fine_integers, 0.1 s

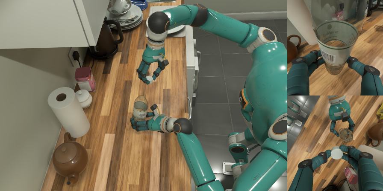R 557 25 258, 19 17 -97, 77 59 25, 19, tips 0 -16 145, 12 19 146, -12 21 146. L 613 105 91, 77 -46 -44, -60 -76 -26, 44, tips 0 30 144, 12 -30 146, -12 -31 146. Camera 456 700 983, 13 -62 -77, -99 -8 -10
55704,2483,25804,13381,27166,3671,1926,0,-1633,14467,1152,1882,14566,-1151,2125,14617,61325,10505,9099,23470,-10405,15834,4372,0,3032,14430,1151,-3026,14608,-1152,-3074,14560

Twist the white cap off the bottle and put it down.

54625,-1023,23433,14571,26943,2630,440,0,1676,12511,1151,-936,13254,-1152,-972,13121,61919,11533,8185,23383,-9604,15048,2910,0,-541,12896,1152,-81,13612,-1152,-145,13630
